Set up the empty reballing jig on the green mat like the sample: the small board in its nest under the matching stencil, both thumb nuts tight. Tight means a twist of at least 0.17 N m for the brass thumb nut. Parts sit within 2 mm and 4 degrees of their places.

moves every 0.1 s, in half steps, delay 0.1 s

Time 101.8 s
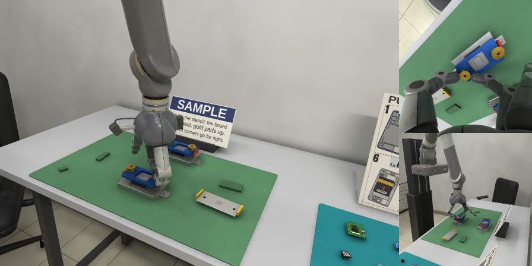C524 R478594395500600500444500583022t500476658i530625657m500521660r470623659e456435362

R500500500500480500500
hold
hold
R500500500501504502500t500504500m500496500r500502498
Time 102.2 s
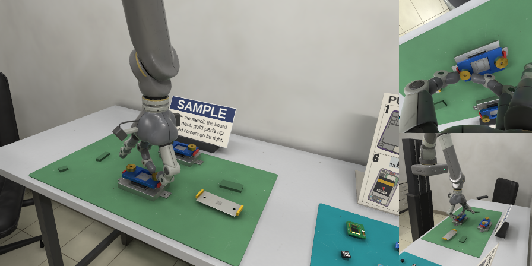C524 R478594395501600500437500578022t500476658i530625657m500521660r470623659e456435361

R500500500501506502500t500505500m500495500
R500500500500510500500t500505500m500495500
R498500501500520500500t500500499m500498499
R498502501500552500500t500502498i500497503m500495497r500501499
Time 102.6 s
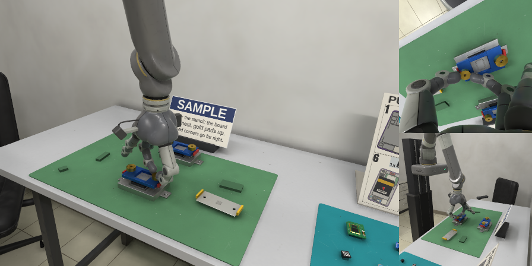C524 R478594395500600500444500583018t500478659i530625657m500519661r470622660e456435361

R498502501500588500500i500495504r500499501
R500502500500604500500t500504498i500495504m500495498r500498502
R500502500500606500500i500495504m500494498r500497502
R500500500500606500500t500505498i500492506r500496503
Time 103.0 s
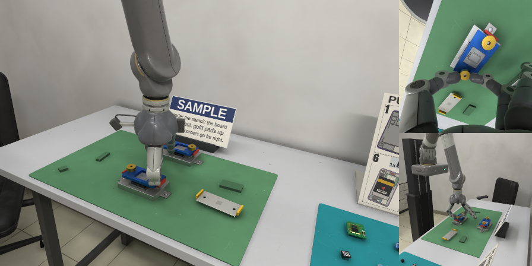C524 R478594395500600500505500600017t500478658i530619661m500518660r470620661e453434366

R500502500500606500500i500492506m500493497r500496503
R500502500500606500500t500506497i500492506m500492496r500493505
R500502500500606500500i500493505m500491496r500492505
R500502500500606500500t500507497i500494504m500490496r500493505
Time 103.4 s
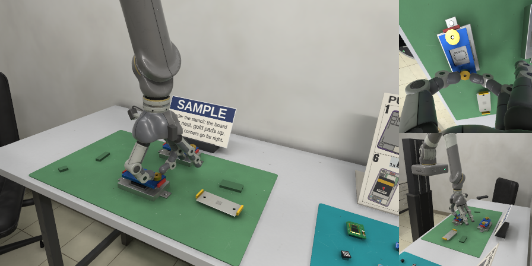C524 R478594395500600500577500563017t500478658i530611668m500518660r470613666e449433373

R499502498500606500500r500492505
R499502498500606500500t500508496i500497502m500489495r500492505
R499502498498606501500i500496502m500488495r500494503
R499502498498604501500i500496502r500495502
